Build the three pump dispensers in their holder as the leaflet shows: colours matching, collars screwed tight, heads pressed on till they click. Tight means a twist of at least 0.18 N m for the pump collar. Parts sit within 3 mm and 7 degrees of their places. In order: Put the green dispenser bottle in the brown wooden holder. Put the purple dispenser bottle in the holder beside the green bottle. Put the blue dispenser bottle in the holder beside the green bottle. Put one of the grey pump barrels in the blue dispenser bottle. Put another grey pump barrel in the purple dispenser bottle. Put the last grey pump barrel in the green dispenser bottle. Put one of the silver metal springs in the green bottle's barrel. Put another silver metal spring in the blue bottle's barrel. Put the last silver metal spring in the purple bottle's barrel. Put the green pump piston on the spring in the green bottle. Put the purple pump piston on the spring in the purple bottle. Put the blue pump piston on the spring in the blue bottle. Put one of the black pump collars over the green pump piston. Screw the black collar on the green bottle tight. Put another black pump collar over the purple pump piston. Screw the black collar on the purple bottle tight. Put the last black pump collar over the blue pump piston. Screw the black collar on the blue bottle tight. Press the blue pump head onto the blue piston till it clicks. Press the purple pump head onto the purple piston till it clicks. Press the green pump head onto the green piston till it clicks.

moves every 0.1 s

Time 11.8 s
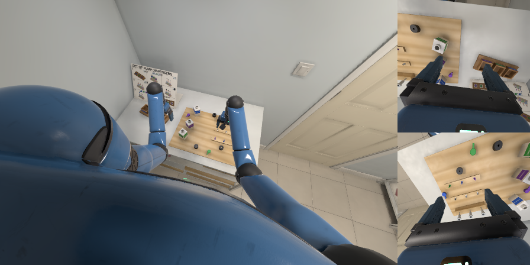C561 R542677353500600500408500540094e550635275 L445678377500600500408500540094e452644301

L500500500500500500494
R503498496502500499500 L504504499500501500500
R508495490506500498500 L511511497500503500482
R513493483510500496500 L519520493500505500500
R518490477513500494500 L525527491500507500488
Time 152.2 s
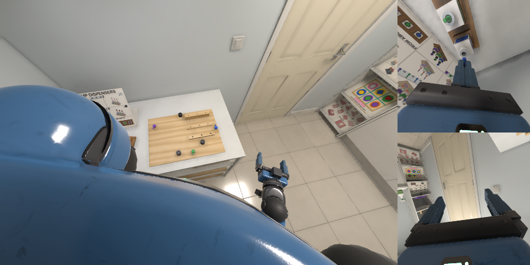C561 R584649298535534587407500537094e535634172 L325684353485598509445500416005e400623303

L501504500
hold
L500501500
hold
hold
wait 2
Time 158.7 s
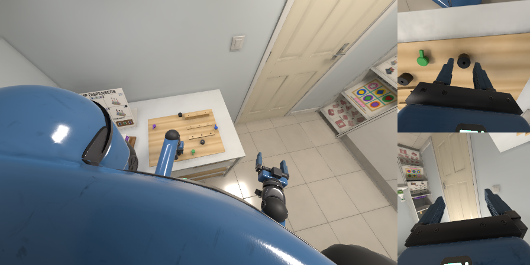C561 R584649298535534587407500537094e535634172 L465716331500600500400500505047e454650252

L500507500
L499513500
L499514499
L500512500
L500509500
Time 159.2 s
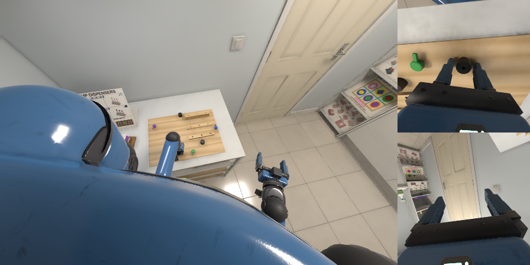C561 R584649298535534587407500537094e535634172 L465722331500600500400500505047e454651253

L500505500
L500502500
hold
L500500499500500500460
L500500499500500500460
L500500500500500500460
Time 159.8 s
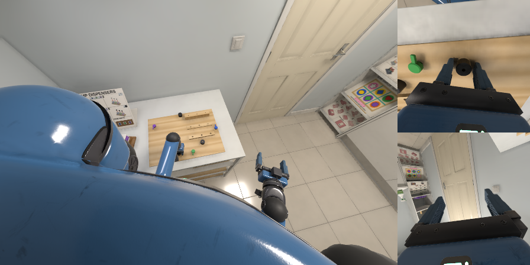C561 R584649298535534587407500537094e535634172 L465724331500600500400500505047e454651253

hold
hold
L500499500500500500467
hold
L500500500
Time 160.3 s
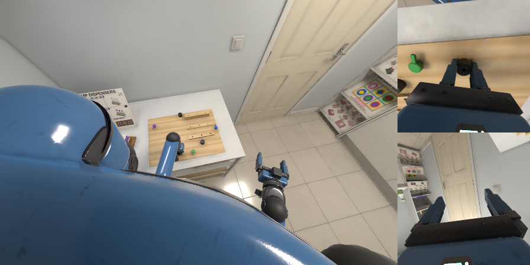C561 R584649298535534587407500537094e535634172 L465723331500600500400500505032e454651253

hold
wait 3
L500487500
L497474500500498500500
L484472502500485500500
L469476505499471500500
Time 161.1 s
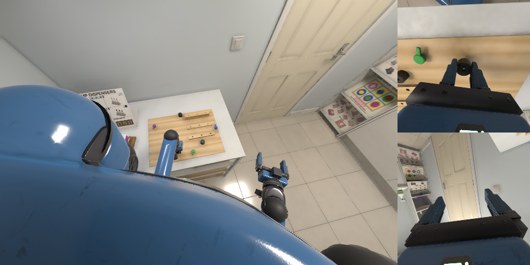C561 R584649298535534587407500537094e535634172 L462715331500600501400500496032e454650252

L459479508499462500500
L455482509500458500500
L454483509500457501500
L454483509500456501500
L454483508500456501500
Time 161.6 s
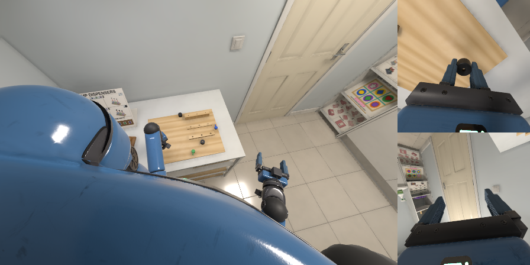C561 R584649298535534587407500537094e535634172 L440706335501600500426501433032e458651258

L454483508500457501500
L453483508499457500500
L453483509499456500500
L454483509500456501500
L454483509500457501500
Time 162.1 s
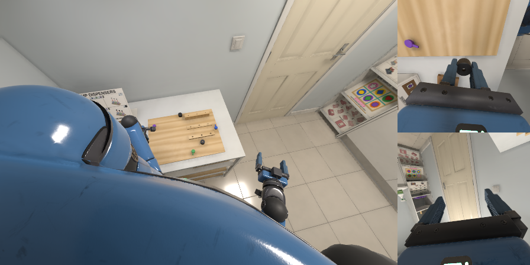C561 R584649298535534587407500537094e535634172 L412695340500600500509500400032e452651272

L454482508500457500500
L454482508500457500500
L454483508500457501500
L454483509499457501500
L455483508500457500500
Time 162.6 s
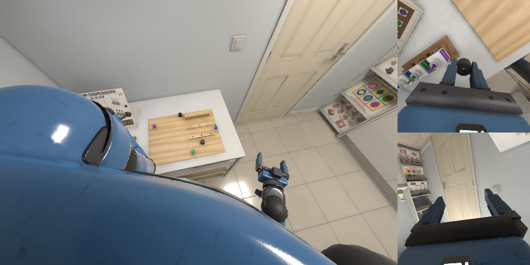C561 R584649298535534587407500537094e535634172 L387686345500600500579500439032e438647287

L455482508500457500500
L454482508500457500500
L454482508500457501500
L455483508500457501500
L456484508500458500500
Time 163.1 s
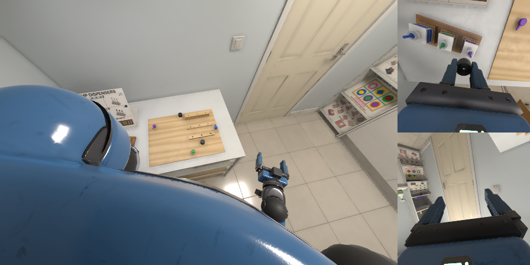C561 R584649298535534587407500537094e535634172 L362676349501600500598499517032e420638298

L460490508500462500500
L466499506500468501500
L480509503500481501500
L494515501
L501514500
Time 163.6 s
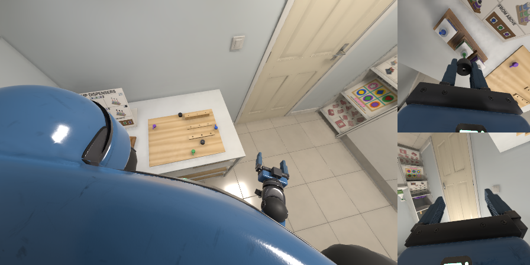C561 R584649298535534587407500537094e535634172 L347677352501600500580499560032e409630303

L502508500
L501504500
L500502500500500500500
hold
hold
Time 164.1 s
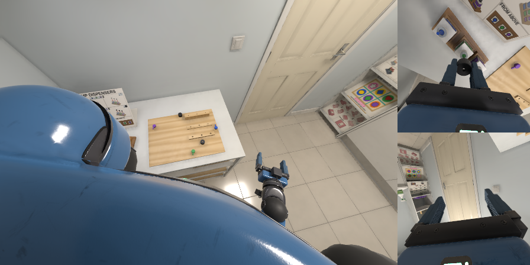C561 R584649298535534587407500537094e535634172 L347680352500600500580500560032e410630303

L500500500
hold
hold
L501505500
L501511500
L501513499500500501500
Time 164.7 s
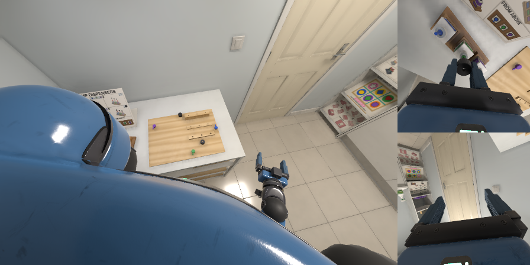C561 R584649298535534587407500537094e535634172 L348684352500600500580500560032e410630303

L500512500
L500513500
L500514500
L500514500
L500514500
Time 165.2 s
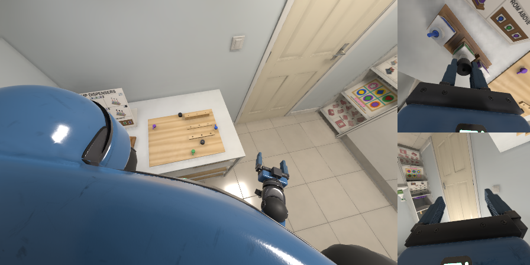C561 R584649298535534587407500537094e535634172 L348691352500600500580500560032e411631302

L500514500
L500513500
L500509500
L500506499
hold
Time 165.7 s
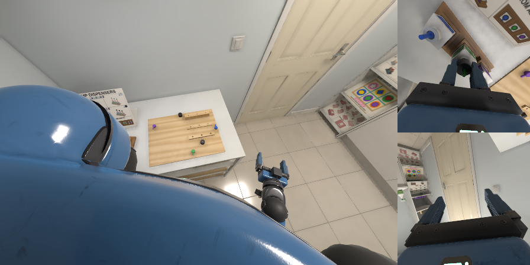C561 R584649298535534587407500537094e535634172 L348697352500600500580500560032e410631302

hold
L500501500
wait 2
L500501500500521500505
L500501500500543500500
L500501500500551500500
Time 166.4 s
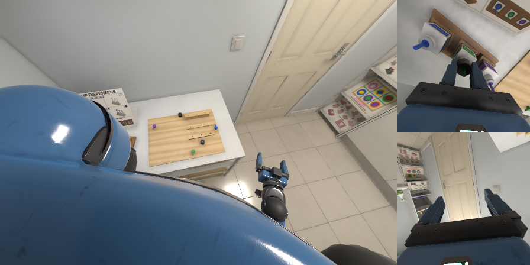C561 R584649298535534587407500537094e535634172 L347697352500600500595500532032e410630303

L500501500500551500500
L500501500500550500500
L500501500500550500500
L500501500500551500500
L500501500500551500500
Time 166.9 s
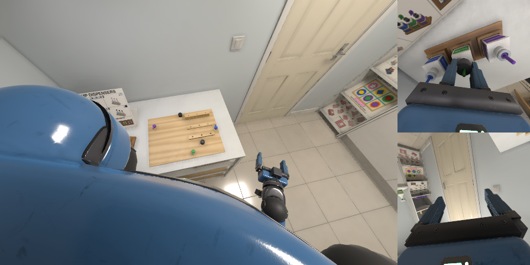C561 R584649298535534587407500537094e535634172 L347697352500600500580500440032e410630303

L501501500500551500500
L501501500500551500500
L501501500500551499500
L501501500500551499500
L501501500500551499500
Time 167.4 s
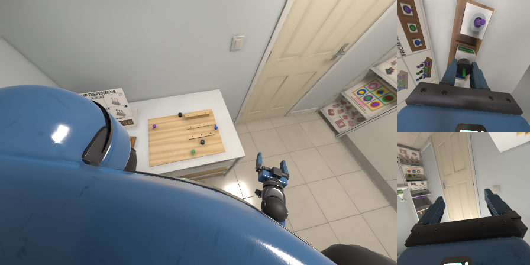C561 R584649298535534587407500537094e535634172 L347697352500600500496500400032e410630303

L501501500500551500500
L501501500500551500500
L501501500500551499500
L501501500500551499500
L501501500500551500500
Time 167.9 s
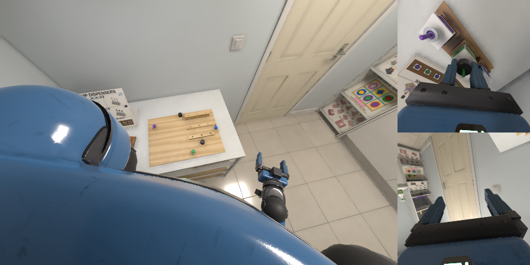C561 R584649298535534587407500537094e535634172 L347697352500600500415500447032e410630303

L501501500500550500500
L501501500499551500500
L501501500499551500500
L501501500500551499500
L501501499500551499500
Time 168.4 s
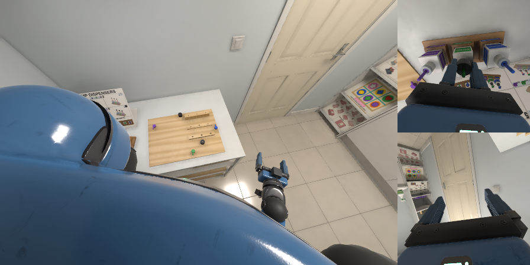C561 R584649298535534587407500537094e535634172 L348697352500600500408500540032e410630303

L501501499500551500500
L501501499500550500500
L500501500499551500500
L500501500499551500500
L500501500500551500500
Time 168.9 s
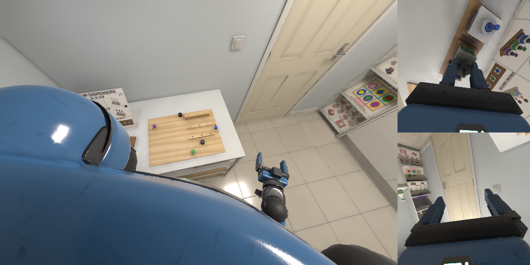C561 R584649298535534587407500537094e535634172 L348697352499600500472500596032e410630303

L500501499500551500500
L500501500499547500513
L500501500499529500500
L500501500500510500500
hold
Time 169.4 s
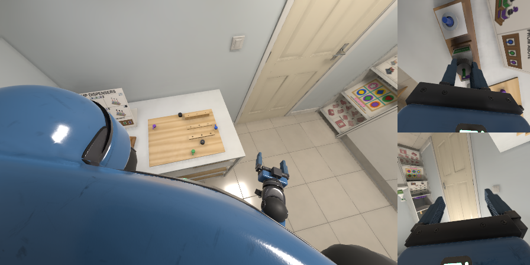C561 R584649298535534587407500537094e535634172 L348697352499600500545500590032e410631303

hold
hold
L499499500500496500500
L500499500500477500500
L500499500500457500500
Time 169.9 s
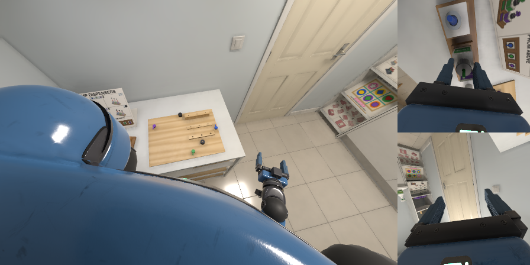C561 R584649298535534587407500537094e535634172 L348698352500600500531500595045e410631302

L500499500500448500500
L500499500500446500500
L500499500500446500500
L500500500500446500500
L500500500500446500500
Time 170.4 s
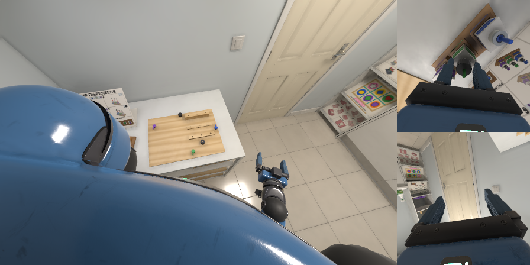C561 R584649298535534587407500537094e535634172 L348698352500600500436500576045e410630303

L500499500500446500500
L500499500500446500500
L500500500500446500500
L500500500500446500500
L500499500500446500500
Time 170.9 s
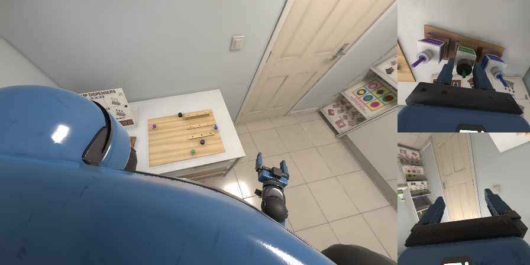C561 R584649298535534587407500537094e535634172 L348697352500600500401500484045e410630303

L500499499500446500500
L500500499500446500500
L500500500500447500500
L500499500500447500500
L500499500500446500500
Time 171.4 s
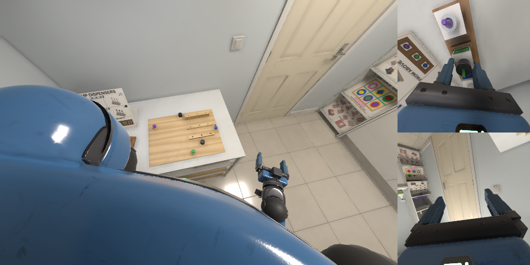C561 R584649298535534587407500537094e535634172 L348697352500600500462500407045e410630303

L501500500501446500500
L501500500501447500500
L500500500500446500500
L499499500500446500500
L500499500500446500500
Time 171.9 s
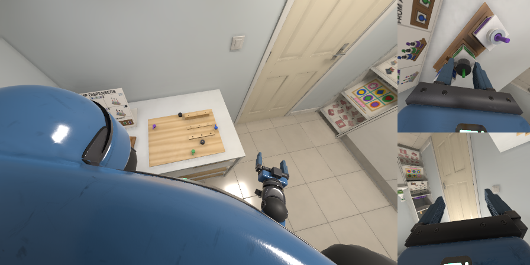C561 R584649298535534587407500537094e535634172 L348697352500600500560500420045e410630302

L500500500500446500500
L500500500500446500500
L500500500500446500500
L500499500500447500500
L500499500500446500500
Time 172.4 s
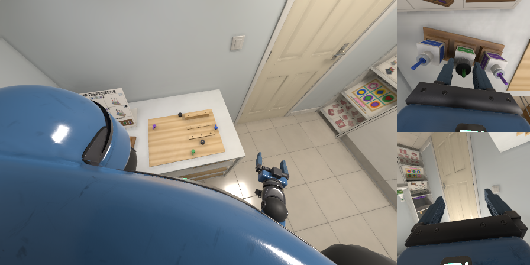C561 R584649298535534587407500537094e535634172 L348697352500600500599500510045e410630303

L500499500500450500500
L500500500500469500500
hold
hold
L501500500500500500495
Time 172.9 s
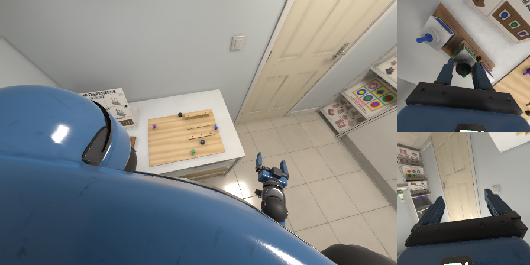C561 R584649298535534587407500537094e535634172 L347697352500600500583500555045e410630303

hold
hold
hold
L500499500500500500495
hold
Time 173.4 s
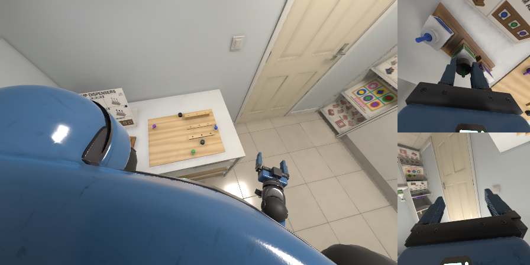C561 R584649298535534587407500537094e535634172 L348697352500600500583500555035e410630303

L500500500500500500495
hold
L500500499500500500495
hold
L500500500
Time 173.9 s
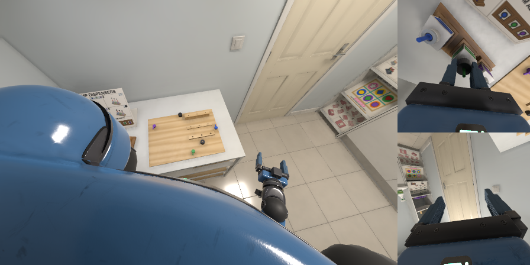C561 R584649298535534587407500537094e535634172 L348697352500600500583500556032e410631302

hold
hold
L500500500500523500500
L500500500500546500500
L500500500500553500500
L501500500500554500500
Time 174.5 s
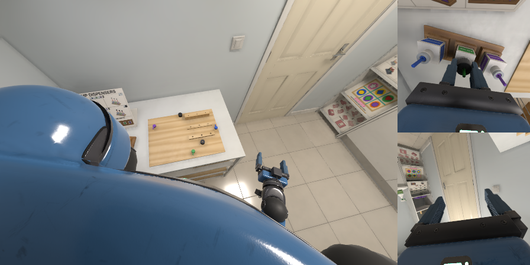C561 R584649298535534587407500537094e535634172 L348697352500600500600500494032e410630302

L501500500500554500500
L501501500500554500500
L501501500500554499500
L501501500500554499500
L501501500500554499500
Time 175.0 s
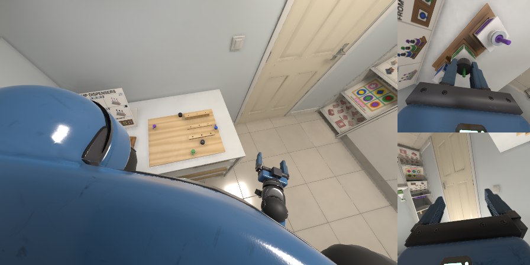C561 R584649298535534587407500537094e535634172 L348697352500600500546500411032e410631303

L501501500500554500500
L501501500500554500500
L501501500500554499500
L501501500500554499500
L500501500500554500500
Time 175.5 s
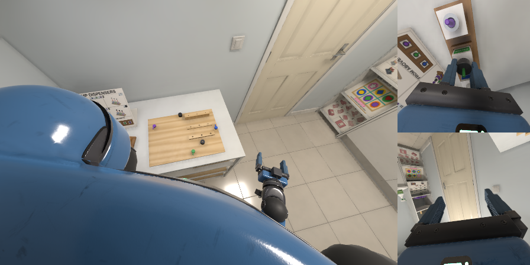C561 R584649298535534587407500537094e535634172 L348697352500600500448500415032e410630303

L501501500500554500500
L501501500500554499500
L501501500500554499500
L501501500500554499500
L501501500500554499500
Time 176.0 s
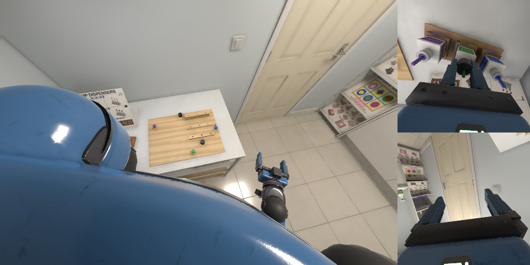C561 R584649298535534587407500537094e535634172 L348697352500600499400500500032e410630303

L501501500500554499500
L501501499500554499500
L501501499500554499500
L501501499500554499500
L500501500500554500500
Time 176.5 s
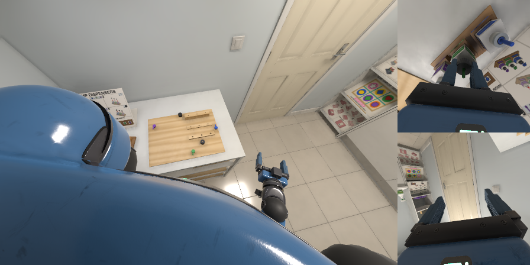C561 R584649298535534587407500537094e535634172 L348698352500600500449500586032e410630303

L500501500500554500500
L500501500500554500500
L500501500500554500500
L500501500500550500513
L500501500500531500500
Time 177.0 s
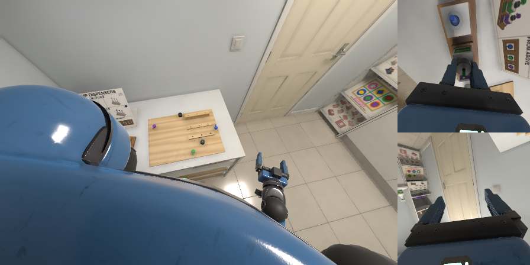C561 R584649298535534587407500537094e535634172 L348698352499600500541500591032e410631303

L500501500500511499500
hold
hold
hold
L500499500500496501500
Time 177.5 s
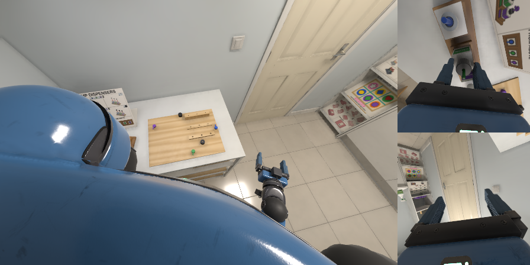C561 R584649298535534587407500537094e535634172 L348698352500600500544500590045e410630303

L500499500500478501500
L500499500500459500500
L500499500500450500500
L500500500500448500500
L500500500500449500500
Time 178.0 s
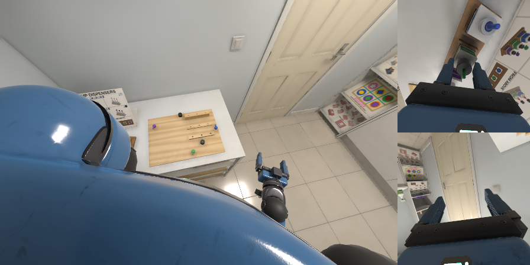C561 R584649298535534587407500537094e535634172 L348698352500600500474500597045e410630303

L500499500500449500500
L500499500500448500500
L500500500500448500500
L500500500500449500500
L500500500500449500500
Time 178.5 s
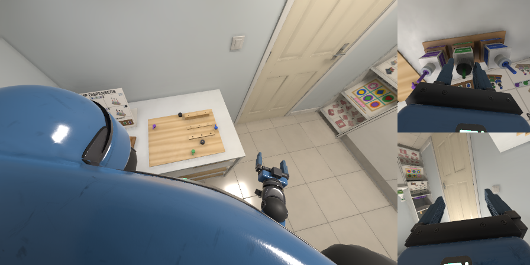C561 R584649298535534587407500537094e535634172 L348698352500600500406500533045e410630303

L500500500500449500500
L500500500500449500500
L500499500500448500500
L500499500500449500500
L500500500500449500500
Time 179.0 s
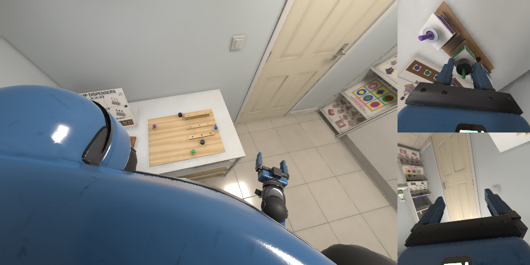C561 R584649298535534587407500537094e535634172 L348698352500600500426500432045e410630303

L500500499500449500500
L500500499500448500500
L500500500500448500500
L500499500501449500500
L501499500501449500500
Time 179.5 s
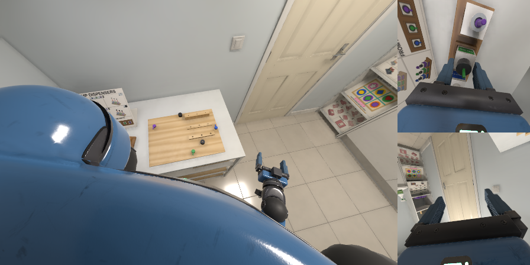C561 R584649298535534587407500537094e535634172 L347698352500600500506500400045e410630303

L501500500500448500500
L500500501500448500500
L500500500500449500500
L500500500500449500500
L500499500500449500500
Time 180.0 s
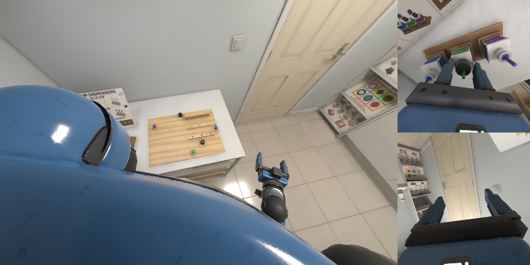C561 R584649298535534587407500537094e535634172 L348698352500600500591500458045e410630302

L500499500500449500500
L500500500500449500500
L500500500500452500500
L500499500500470500500
hold
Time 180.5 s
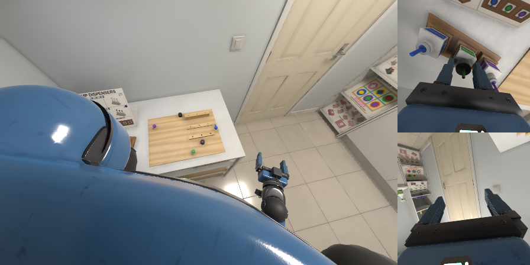C561 R584649298535534587407500537094e535634172 L348698352500600500595500531045e410630303

L500500500500499500500
L500500500500500500495
hold
hold
hold
L500500500500500500495
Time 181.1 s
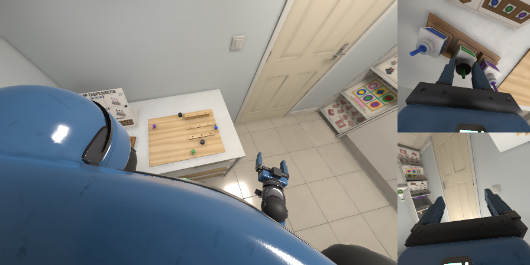C561 R584649298535534587407500537094e535634172 L348698352500600500595500532040e410630303

hold
L500500499500500500495
hold
L500500500500500500495
hold
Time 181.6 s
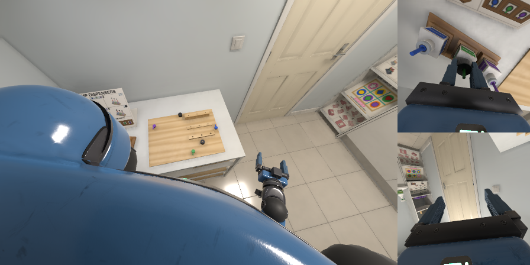C561 R584649298535534587407500537094e535634172 L348698352500600500595500532032e410630303

hold
hold
L500500500500521500500
L500500500500542500500
L501500500500549500500
L501500500500550500500
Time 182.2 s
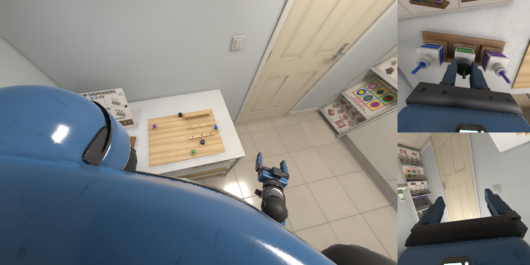C561 R584649298535534587407500537094e535634172 L348698352500600500598500482032e410630303

L501500500500550500500
L500500500500550500500
L500500500500550500500
L500500500500549499500
L500500500500550499500
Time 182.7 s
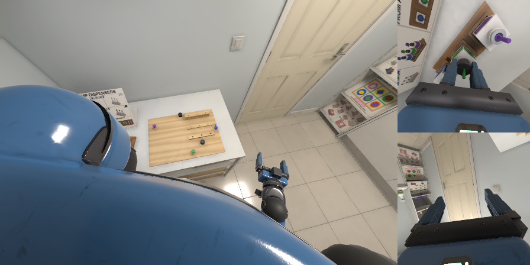C561 R584649298535534587407500537094e535634172 L348698352500600500543500410032e410630303

L501500499500550500500
L501500499500550500500
L501500500500550500500
L500500500500550499500
L500501500500550499500
